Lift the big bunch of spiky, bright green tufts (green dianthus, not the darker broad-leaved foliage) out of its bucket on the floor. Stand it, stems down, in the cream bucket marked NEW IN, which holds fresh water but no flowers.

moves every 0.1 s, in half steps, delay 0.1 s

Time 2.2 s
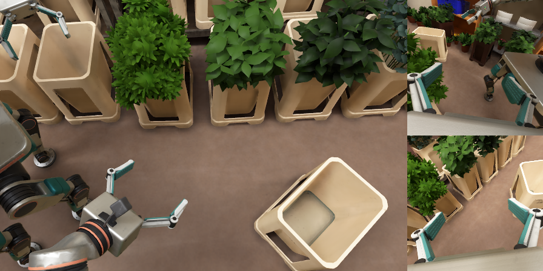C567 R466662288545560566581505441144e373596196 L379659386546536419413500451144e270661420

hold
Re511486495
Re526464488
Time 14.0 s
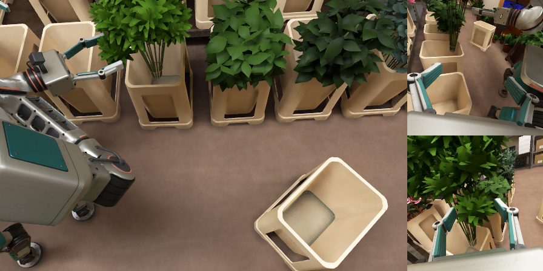C567 R429655377583513554553505416093e439658288 L331665412584542466462500407144e225631368

R501494498505500497500
R501488494505502497500
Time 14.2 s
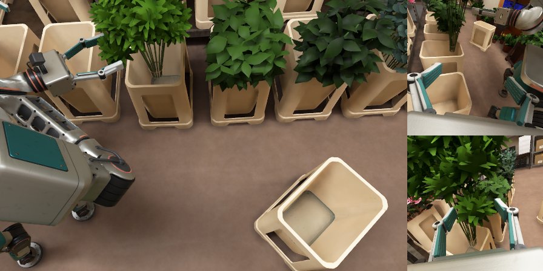C567 R429655377583513554553505416093e439658288 L331665412584542466462500407144e225631368

R501480487507504494500
R502472481509506494500e481512482
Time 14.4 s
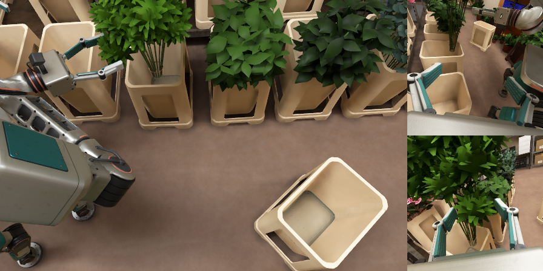C567 R429655377583513554553506416093e439658288 L331665412584542466462500407144e225631368

R503464470510508491500e473516472
R507458459510512491500e469518464
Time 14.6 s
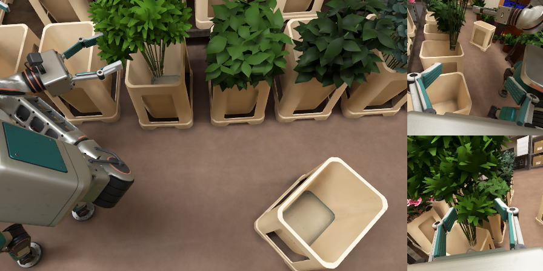C567 R429653375584511552552506415093e438659287 L331665412584542466462500407144e225631368

R514454445508516490500e468516458
R521454433508520490500e463514449
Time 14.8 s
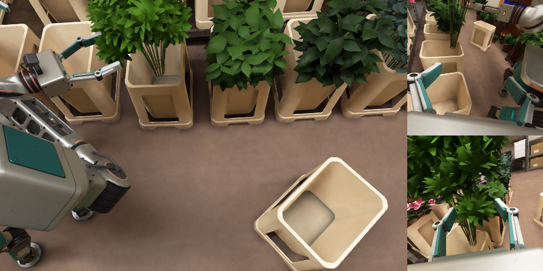C567 R430650373586509550550507414093e435660284 L331665412584542466462500407144e225631368

R531460421506522490500e462512435
R539468413504524491500e468506427
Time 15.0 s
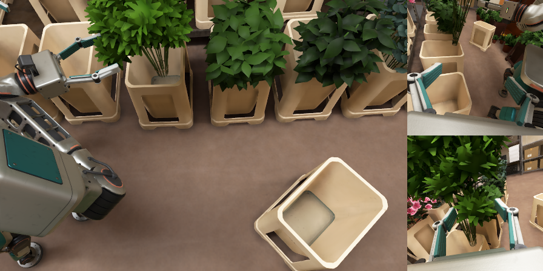C567 R431646368588507546546507411093e432662281 L331665412584542466462500407144e225631368

R550478406501526494500e477500421
R559488404499526494500e482492414
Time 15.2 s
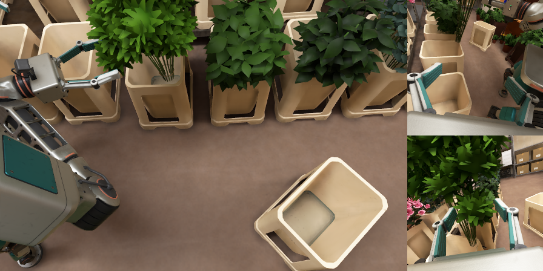C567 R434644361591505540540507409093e429663275 L331665412584542466462500407144e225631368

R570498403497526495500e493484409
R578504405497524495500e505474408
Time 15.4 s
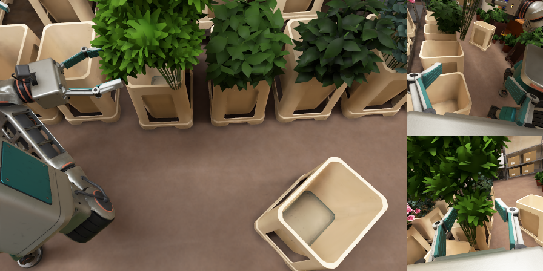C567 R438642354594506533533506406093e427662269 L331665412584542466462500407144e225631368

R585508408497524497500e518464411
R592510410497522497500
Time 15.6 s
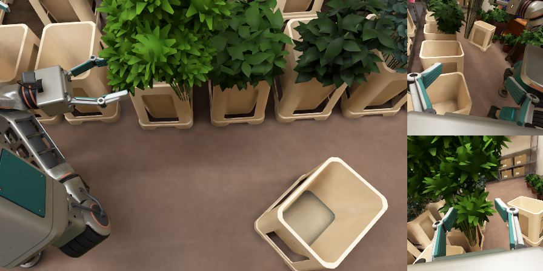C567 R444643346596506527526504404093e427661261 L331665412584542466462500407144e225631368

R594508412497520497500
R597508415499518494500
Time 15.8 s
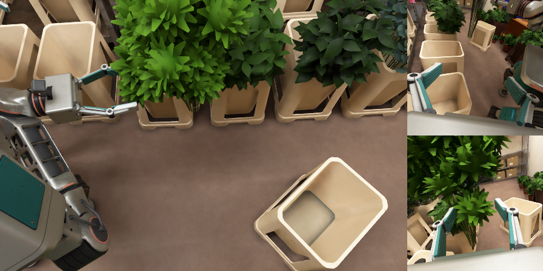C567 R451644339598507520520502402093e428658254 L331665412584542466462500407144e225631368

R600504417499518494500
R602502420499516494500
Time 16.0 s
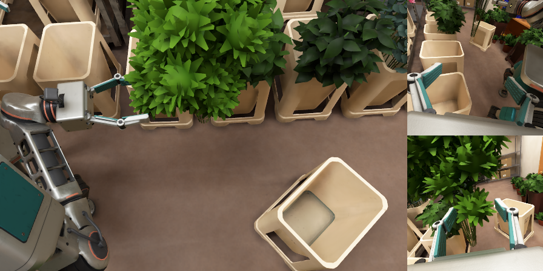C567 R459645332599508515515501401093e431654247 L331665412584542466462500407144e225631368

R602496420501516494500e547428427
R603494422501514494500
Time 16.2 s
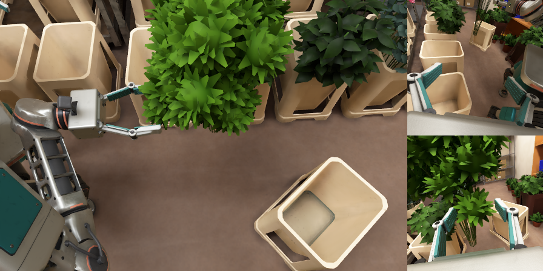C567 R467645325599507510510500401093e433649241 L331665412584542466462500407144e225631368

R603490422503512493500
R605486422500512492500
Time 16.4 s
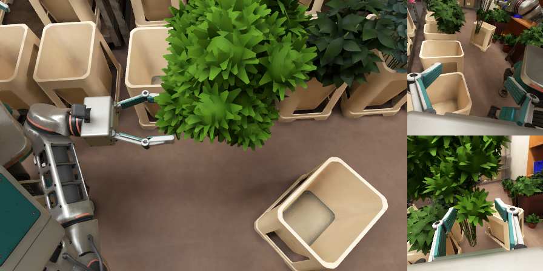C567 R475645319600507506506499400093e437643235 L331665412584542466462500407144e225631368

R603484422502510491500
R603482422502510491500
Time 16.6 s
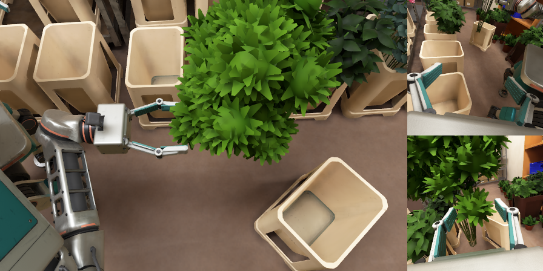C567 R483645313600507503503499400093e440636230 L331665412584542466462500407144e225631368

R603480422502508491500e550382449
R602480420502508491500
